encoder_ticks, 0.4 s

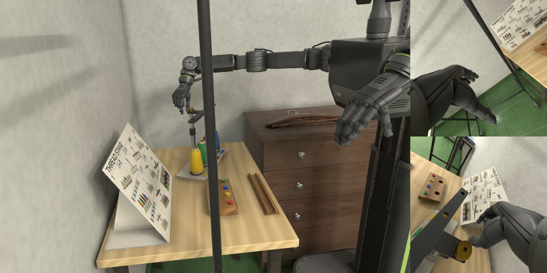R joints 87 41 -85 40 118 -71 -63, 657 -340 267, 0 0 -100, 56 83 0, 19, tips 12 18 104, 13 63 105, 5 36 62, -8 34 55, -18 33 50. L joints 52 118 -40 126 101 -56 20, 370 422 397, 0 0 -100, -100 0 0, 81, tips 13 10 103, 18 -89 104, 3 -89 105, -11 -90 102, -24 -88 86. Torso joints 759. Base. Camera 725 894 605, -11 -93 -35, -99 14 -6
3034,2516,1083,2500,3395,1240,1331,19,12,18,104,13,63,105,5,36,62,-8,34,55,-18,33,50,2640,3389,1590,3486,3194,1406,2273,81,13,10,103,18,-89,104,3,-89,105,-11,-90,102,-24,-88,86,759,0,0,2048

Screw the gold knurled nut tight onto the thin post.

3035,2469,1103,2355,3400,1186,1246,19,13,17,104,12,62,105,5,36,63,-8,34,55,-17,33,50,2640,3390,1591,3487,3194,1406,2273,81,13,10,103,18,-89,104,3,-89,105,-11,-90,102,-24,-88,86,759,0,0,2048
